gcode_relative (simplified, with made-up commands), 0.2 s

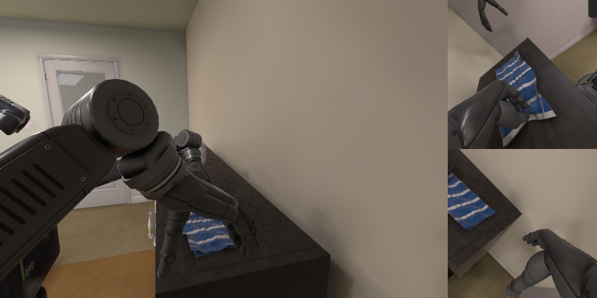R 410 -301 131, 0 0 -100, 99 17 0, 96, tips 15 -12 123, 21 106 124, 4 106 125, -12 107 121, -28 103 103. L 469 124 16, 1 0 -100, -4 100 0, 6, tips 14 -34 125, 21 -55 126, 4 -56 125, -13 -54 122, -28 -56 109. Camera 345 -585 346, 30 93 -20, 95 -31 0

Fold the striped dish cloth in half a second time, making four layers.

T2 G91 G1 X-0.5 Y-2.2 Z0.1 A0.0 B0.0 C0.0 S0.0
T2 M100 (thumb) 0.7 2.4 0.0
T2 M100 (index) 0.0 1.3 0.1
T2 M100 (middle) 0.0 2.6 0.2
T2 M100 (ring) 0.0 3.7 0.1
T2 M100 (little) -0.1 4.2 0.1
